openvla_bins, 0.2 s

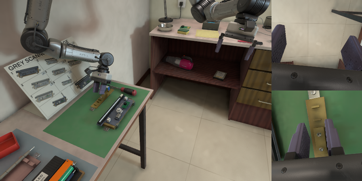R -198 3 942, -22 97 8, -90 -23 37, 28. L 367 -144 670, -21 90 38, -84 -36 40, 94. Base. Camera 621, -4 -80 -60

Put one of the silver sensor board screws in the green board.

129 139 136 128 128 128 76 128 128 128 128 128 128 255 128 128 128
